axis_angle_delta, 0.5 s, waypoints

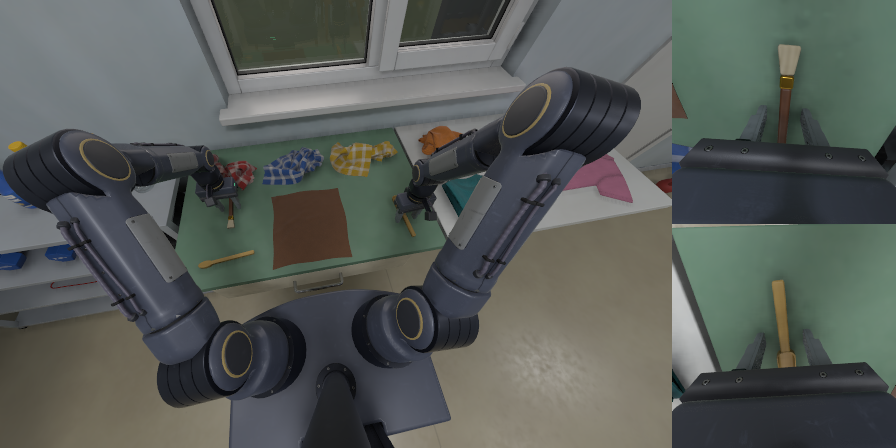R 392 -321 775, 0 0 -100, -7 100 0, 51. L 542 277 776, 0 0 -100, -3 100 0, 47. Base. Head -10 60. Camera 38 -12 1432, 49 -9 -87, -18 -98 0

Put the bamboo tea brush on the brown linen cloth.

right position: 0.0 0.0 -0.3
left position: 0.0 0.0 0.0
base: 0.0 0.0 0.0
